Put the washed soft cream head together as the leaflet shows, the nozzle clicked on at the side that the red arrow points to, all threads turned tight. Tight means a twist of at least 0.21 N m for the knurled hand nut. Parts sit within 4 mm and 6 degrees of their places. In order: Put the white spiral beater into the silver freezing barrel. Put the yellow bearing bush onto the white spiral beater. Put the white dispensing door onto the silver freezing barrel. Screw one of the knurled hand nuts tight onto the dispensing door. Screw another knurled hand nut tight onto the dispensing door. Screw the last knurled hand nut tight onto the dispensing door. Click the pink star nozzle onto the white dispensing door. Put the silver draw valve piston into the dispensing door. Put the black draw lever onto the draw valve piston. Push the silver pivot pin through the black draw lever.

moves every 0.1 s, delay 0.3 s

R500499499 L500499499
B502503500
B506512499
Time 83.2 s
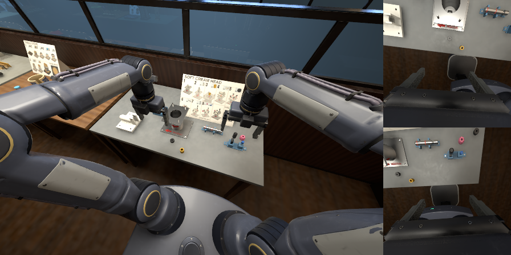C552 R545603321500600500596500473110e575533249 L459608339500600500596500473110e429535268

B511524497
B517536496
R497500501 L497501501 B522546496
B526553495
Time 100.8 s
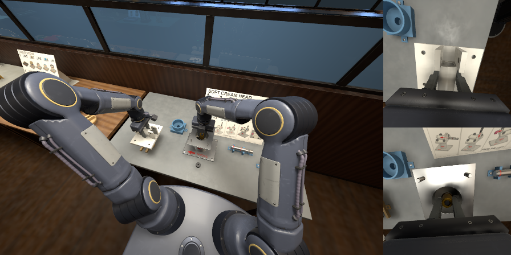C552 R514653351500600500596500473024e549553294 L435652355500600500473500404040e426543295

L533471498
L530480497
L518490498
L506495499
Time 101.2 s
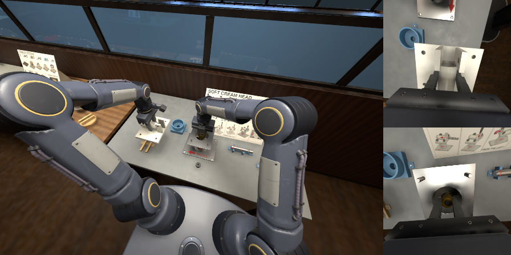C552 R514653351500600500596500473024e549553294 L449636354500600500473500404040e430539288

hold
hold
R501501498500500500512
hold
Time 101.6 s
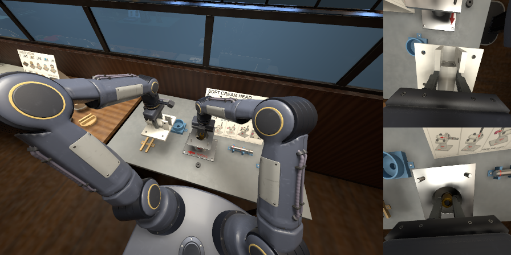C552 R514653351500600500596500473024e549553294 L457631354500600500473500404040e431538288

hold
hold
hold
hold
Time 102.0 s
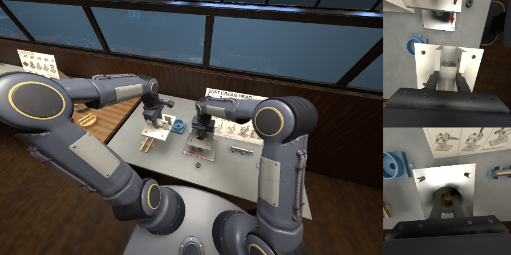C552 R514653351500600500596500473030e549552294 L457631354500600500473500404040e431538288

R500496499
R500484499
R501470499500500500516 L504498498
R502464499 L518497497
R506467499 L534496497
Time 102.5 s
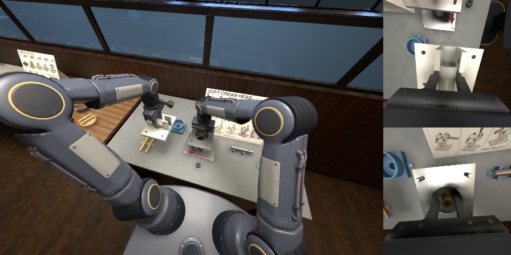C552 R514653351500600500596500473036e549553294 L457631353500600500473500404040e431538287

R521475501 L545496497
R537482502 L548496496
R549487502 L549496496
R555490502501500500500 L549496496
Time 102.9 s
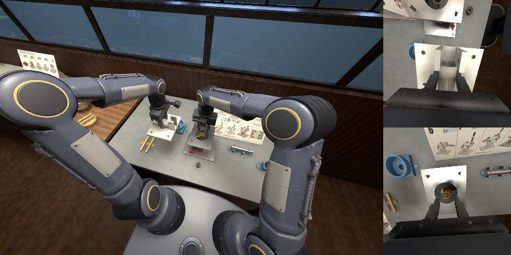C552 R516639351500600500596500473039e551548289 L466631353500600500473500404040e432538290

R558494502503500499500 L548497496
R559496502505499498500 L549497495
R559498502506499498500 L549498495e521508525
R560500502506500498500 L549499496
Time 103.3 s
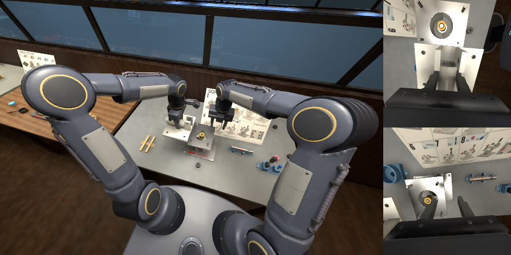C552 R537634353500600501596500473052e561545285 L486630352500600500473500404040e437540298

R558502502505500498500 L543502497
R558503503505499498500 L536506496
R558505503506499498500 L520513497
R558506503506500498500 L507518498
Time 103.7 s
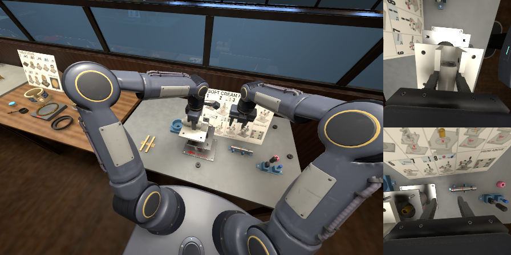C552 R562634354503600509596500474052e572543279 L507631351500600500473500404040e445543308

R557507504506500498500 L500513499
R556507506506500499500
R556509507505499499500
R557510509505499498500
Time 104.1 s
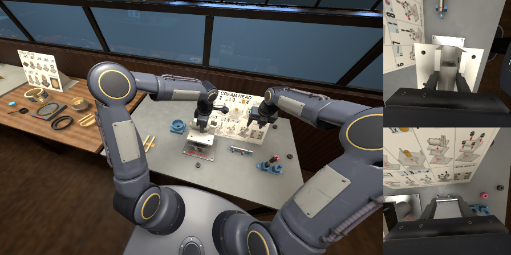C552 R589637357505598518597500474052e583545275 L514638351500600500473500404040e452546314

R556512512506500498500
R553511514506500498500
R552513518506499498500
R551514522506499498500
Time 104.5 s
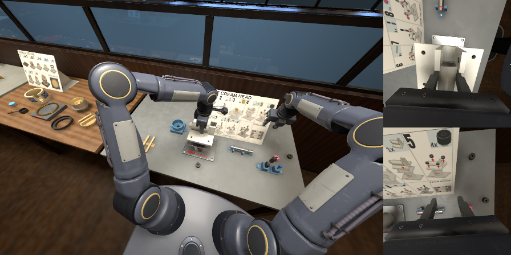C552 R610641360506597524597500475052e590549277 L514638351500600500473500404040e452546314

R547516527506500498500
R543518532506500498500
R536522537506500498500
R529528539505500499500
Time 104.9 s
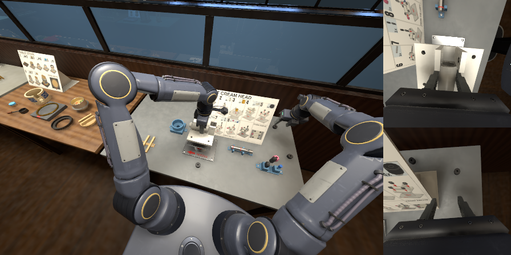C552 R632647369508594532597500476052e599559282 L514638351500600500473500404040e452546314

R519536536504499499500
R511543528
R504542517
R500534507
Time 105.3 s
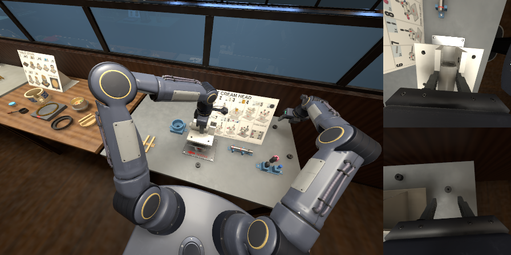C552 R647658384509592538597500477052e606578293 L514638351500600500473500404040e452546314

R498519502
hold
hold
hold
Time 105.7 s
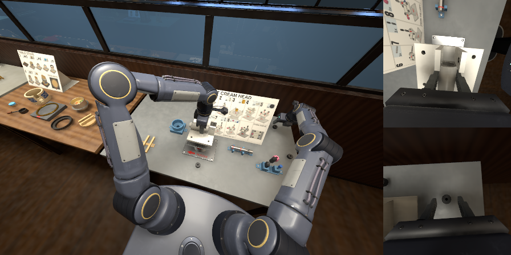C552 R650674391509591540597500477052e607598301 L514638350500600500473500404040e452546314

hold
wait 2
R498498499 L498498500
hold
hold
